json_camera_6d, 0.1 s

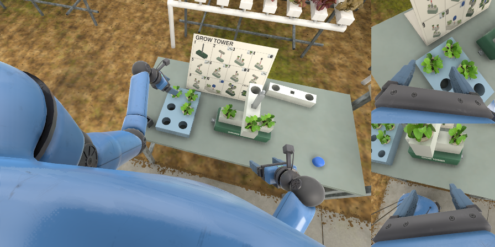R 297 151 690, -7 -10 99, 99 -12 6, 80. L -76 -195 945, 48 12 87, 50 77 -38, 85. Base. Camera 891, 0 -44 -90
{"right": {"position": [0.297, 0.151, 0.690], "rotation": [-0.113, -0.987, -0.111, 0.991, -0.120, 0.060], "gripper": 0.080}, "left": {"position": [-0.076, -0.195, 0.945], "rotation": [0.717, -0.622, -0.315, 0.503, 0.774, -0.383], "gripper": 0.085}, "base": [0.000, 0.000, 0.000]}

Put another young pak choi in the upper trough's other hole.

{"right": {"position": [0.297, 0.151, 0.690], "rotation": [-0.113, -0.987, -0.110, 0.991, -0.120, 0.059], "gripper": 0.080}, "left": {"position": [-0.074, -0.194, 0.948], "rotation": [0.717, -0.622, -0.315, 0.504, 0.775, -0.383], "gripper": 0.085}, "base": [0.000, 0.000, 0.000]}
